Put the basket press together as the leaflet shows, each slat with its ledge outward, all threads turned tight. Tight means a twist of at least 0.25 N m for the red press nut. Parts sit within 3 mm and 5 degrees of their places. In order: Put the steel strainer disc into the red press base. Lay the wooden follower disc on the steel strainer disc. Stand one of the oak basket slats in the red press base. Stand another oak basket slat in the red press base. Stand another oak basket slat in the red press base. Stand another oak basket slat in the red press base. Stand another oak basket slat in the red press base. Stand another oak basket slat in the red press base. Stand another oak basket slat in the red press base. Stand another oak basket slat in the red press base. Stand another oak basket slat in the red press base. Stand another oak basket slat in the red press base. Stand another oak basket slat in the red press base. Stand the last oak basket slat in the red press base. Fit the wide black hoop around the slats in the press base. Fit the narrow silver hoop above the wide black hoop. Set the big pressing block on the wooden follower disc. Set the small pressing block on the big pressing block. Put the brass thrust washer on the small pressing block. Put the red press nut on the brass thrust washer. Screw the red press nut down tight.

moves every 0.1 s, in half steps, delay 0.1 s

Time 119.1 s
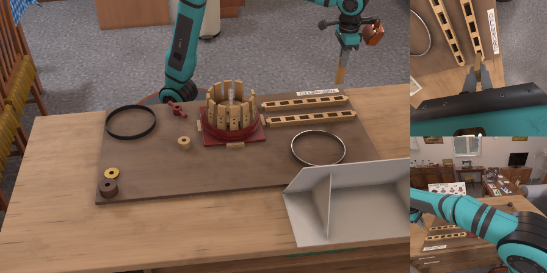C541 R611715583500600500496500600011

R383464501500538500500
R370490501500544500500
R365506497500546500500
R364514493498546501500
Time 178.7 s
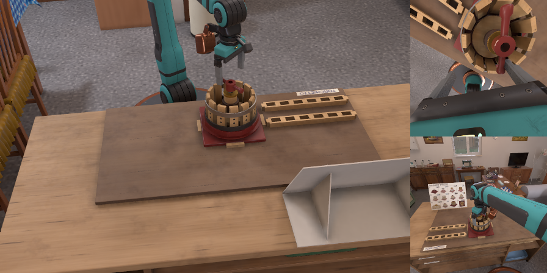C541 R517719574500600500439499421110

R563500519502480499500
R562500494502480499500
R556500474502478499500
R541498455500478500500
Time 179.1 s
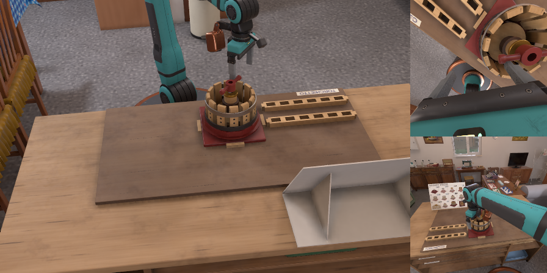C541 R527719578500600500449500414110

R521498440500478500500
R498498433499478498500
R475498433499478498500
R451500442499478498500
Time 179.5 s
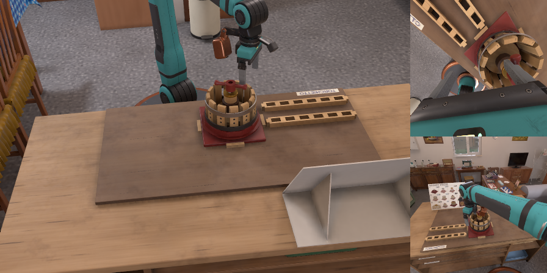C541 R531719569499600500460500408110

R431498455500478500500
R420498477500478500500
R413498497498480501500
R416498523498480501500
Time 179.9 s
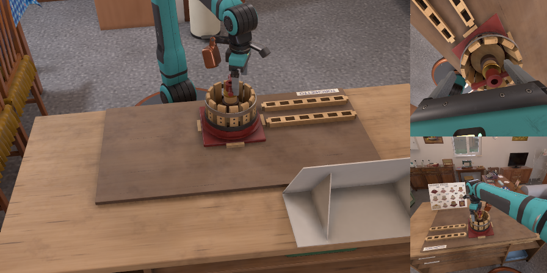C541 R522720560500600501473501404109

R422498544498480501500
R439498561498478501500
R458500572498478501500
R483500575500480500500
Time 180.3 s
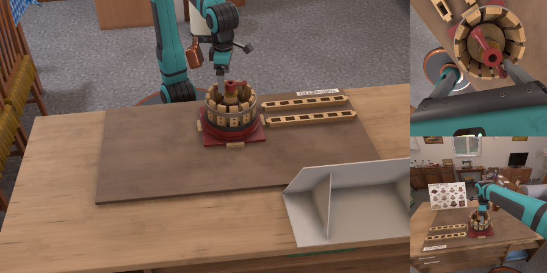C541 R509720566500600500485500401110

R507498573500480500500
R530498563500480500500
R547498549500478500500
R558500528501478502500
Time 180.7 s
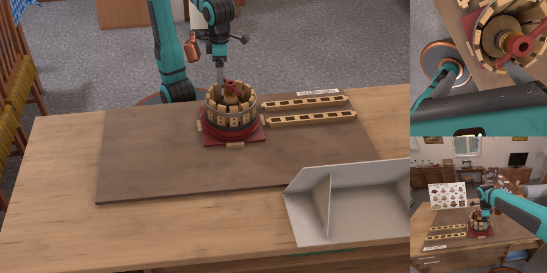C541 R509720578500600499497499400110

R563500506501478502500
R559500478500478500500
R550500457502478499500
R532498441502478499500
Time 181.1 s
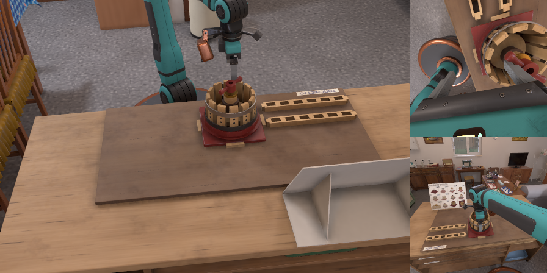C541 R518720579499600500510500401110

R514498430502478499500
R489498425499478498500
R466500428499478498500
R443500441499480498500
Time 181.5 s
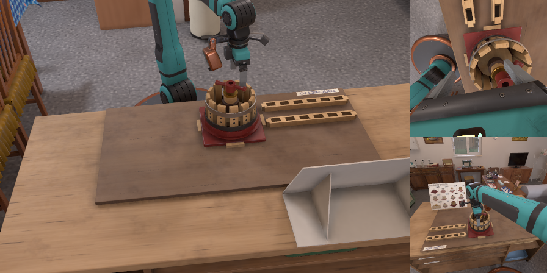C541 R522720568500600500523501403110

R427500456500480500500
R419498478498480501500
R415498499498478501500
R420498525498478501500
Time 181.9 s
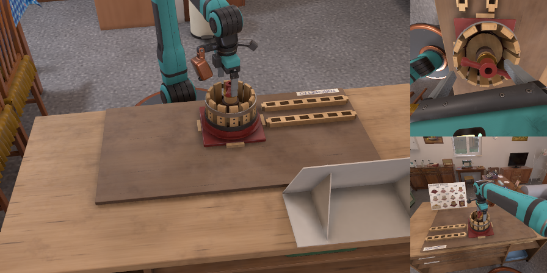C541 R511720560500600501535501406110

R428498542498480501500
R448498557498480501500
R467498567498480501500
R495498571498480501500
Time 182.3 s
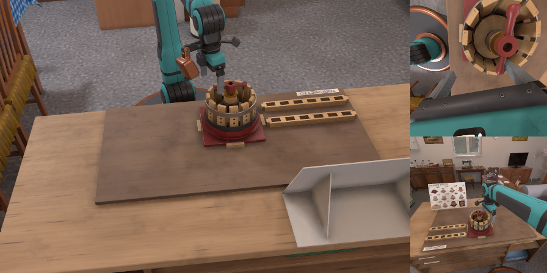C541 R500720564500600500545500411110

R517500566500480500500
R538500551500478500500
R551500536500478500500
R561498513500478500500
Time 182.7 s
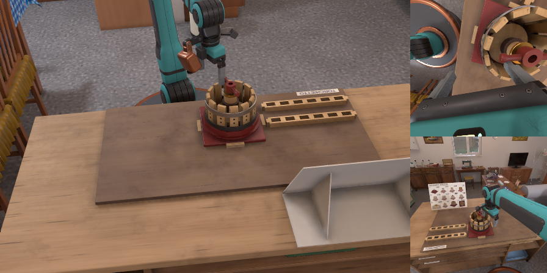C541 R501721576500600500557500418110

R565498489500478500500
R559500465502478499500
R550500447502478499500
R529498431502478499500
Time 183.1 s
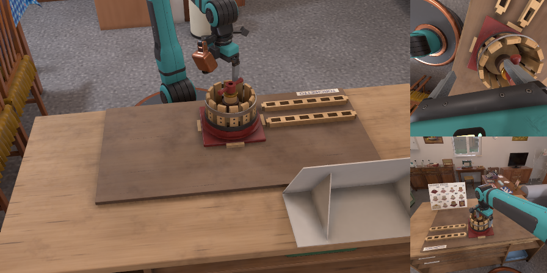C541 R511721575500600500567500426110

R509500421500478500500
R483498421500478500500
R461500426499480498500
R441498439499480498500
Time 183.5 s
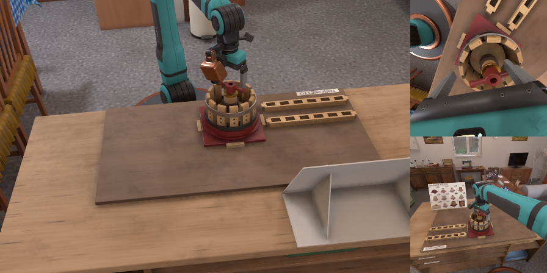C541 R514721564500600500575500434109

R427498456497480500500
R420498479498478501500
R420498502498478501500
R427500524498480501500
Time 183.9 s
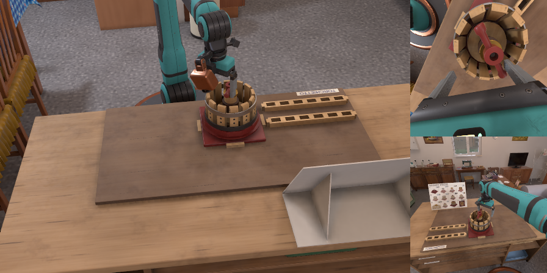C541 R503721554500600500584500446110

R439498546498480501500
R460498560498480501500
R483498565500478500500
R508500565500478500500
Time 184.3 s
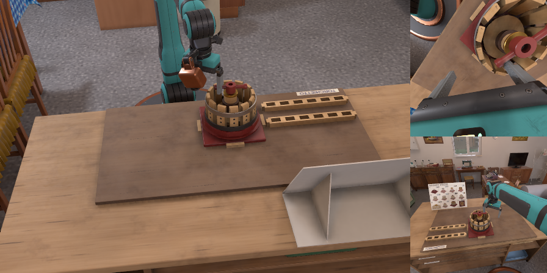C541 R492721560500600500590500456110

R529498556501478502500
R551500541501478502500
R564498523500478500500
R570500501500478500500
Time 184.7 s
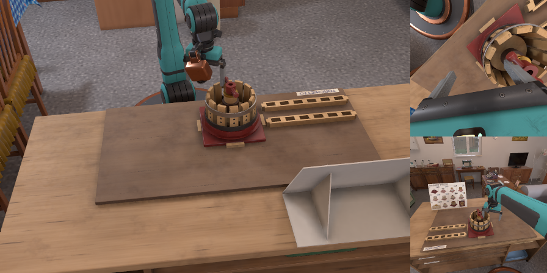C541 R496721569500600500595500468110

R569498478500478500500
R562500453502478499500
R550500437502478499500
R529500431500480497500
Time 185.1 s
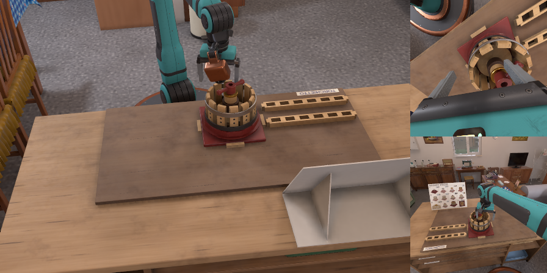C541 R507721566499600500598501481110

R512500432499484498500
R499498444499488498500
R492498458500490500500
R490498472
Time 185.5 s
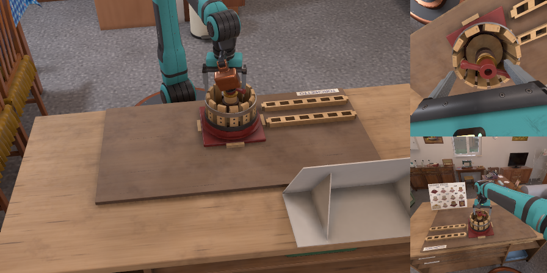C541 R511722555500600500600500491110

R492498483500496500500
R495498491
hold
hold
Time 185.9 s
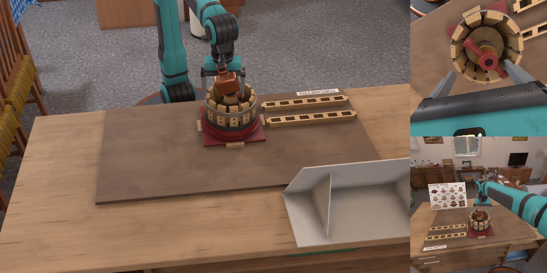C541 R509722551500600501600500495110

hold
hold
R514498514498506501500
R527498527498512501500
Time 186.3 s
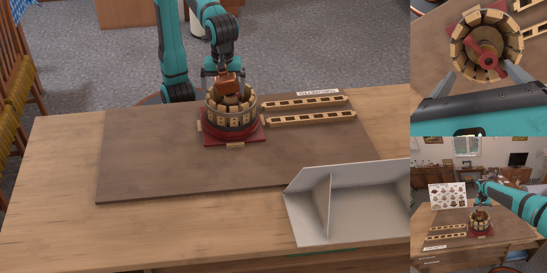C541 R509722550500600501600500495110

R535498534499514498500
R529498530499512498500
R518498519
R509498511500504500500
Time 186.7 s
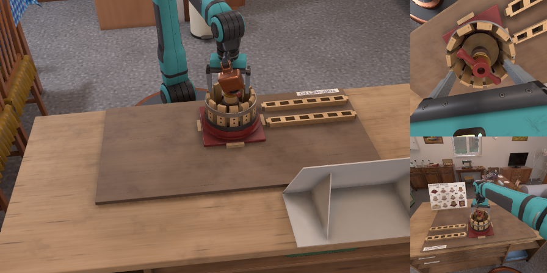C541 R514722555500600500599500488110

hold
R500498503500500500460
R498498501500500500460
R498498501500500500460
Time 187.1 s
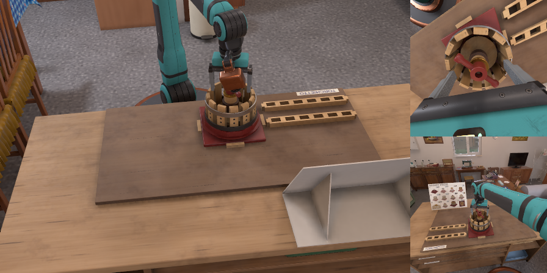C541 R515722556500600500599500486108

R498498501500500500460
R498496501500500500466
hold
R498496501500504500500
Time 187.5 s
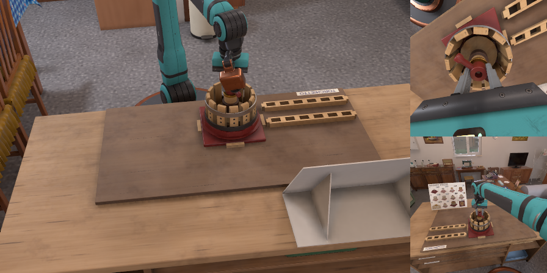C541 R515722556500600500599500486033

R498496501500516500500
R498496501500534500500
R498496501500558500500
R498496501500578500500
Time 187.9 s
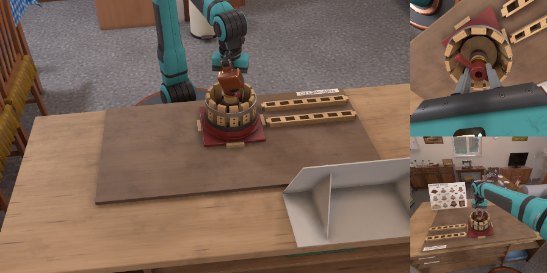C541 R515722556500600500598500478033

R498496501500590500500
R498496501500592500500
R498496501500580500500
R498496501500562500500
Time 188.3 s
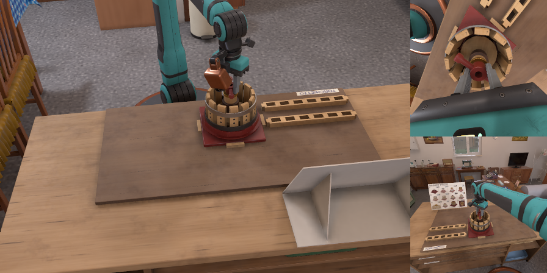C541 R515722556500600500576500435033

R498496501500540500500
hold
hold
hold
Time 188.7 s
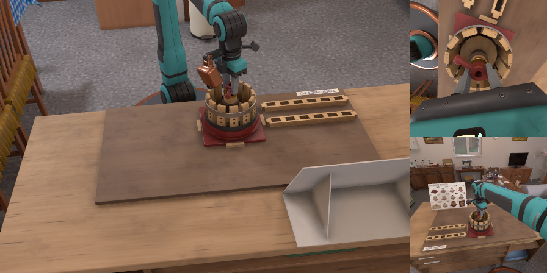C541 R515722556500600500557500418034

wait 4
R498494501
hold
hold
R498494501500510500500
R498494501500518500500
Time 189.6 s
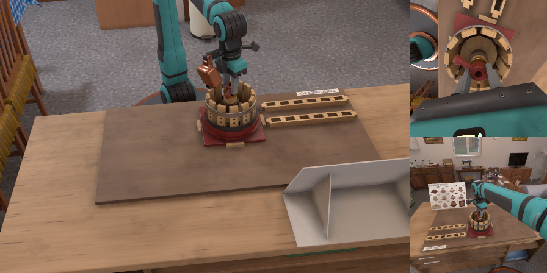C541 R515722556500600500556500417034

R498494501500524500500
R498494501500524500500
R498494501500520500500
hold
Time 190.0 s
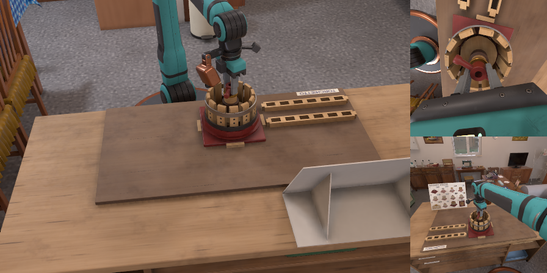C541 R515722556500600500549500413034

hold
hold
R498494501498510501522
hold
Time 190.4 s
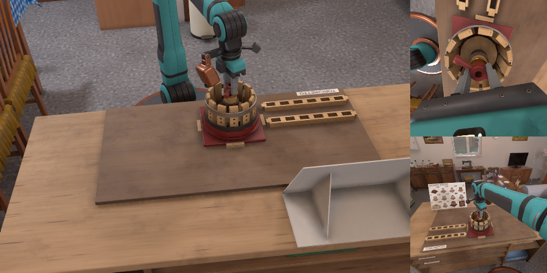C541 R515722556500600500547500412034

hold
hold
R498496501
R500484503
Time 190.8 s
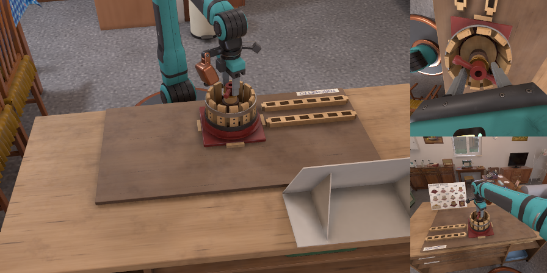C541 R515721556500600500544500410056

R498464504
R496432508
R493406513499500498540
R486392527499500498540
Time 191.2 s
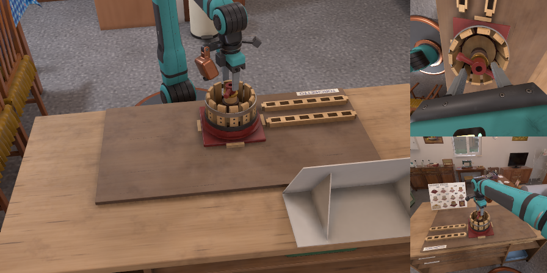C541 R515714556499600500544500410056

R478394543500500500540
R471412556500500500527
R467434562
R473458552
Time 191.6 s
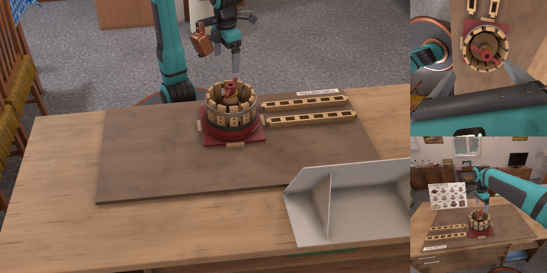C541 R512698563500600499544499410110

R480478536
R489490522
R495496509
hold
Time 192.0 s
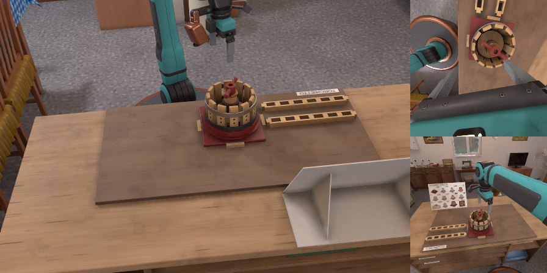C541 R509694569500600499544499410110

hold
hold
hold
R500500503
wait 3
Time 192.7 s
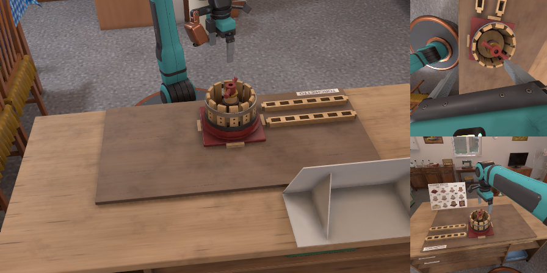C541 R509694569500600500544500410110

hold
hold
hold
hold
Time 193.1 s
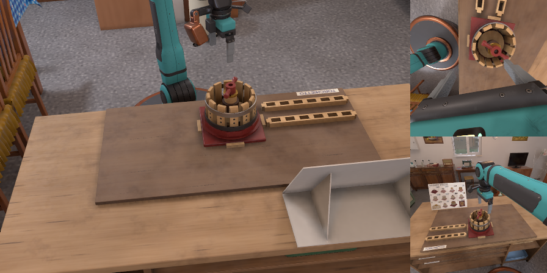C541 R509694569500600500544500410110

hold
hold
hold
hold
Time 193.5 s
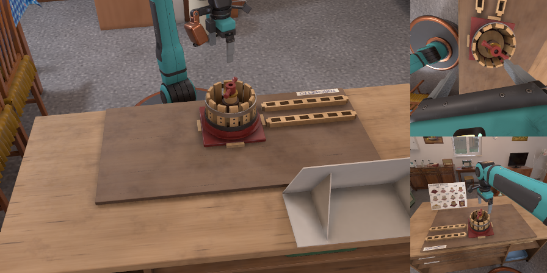C541 R509694569500600500544500410110

done
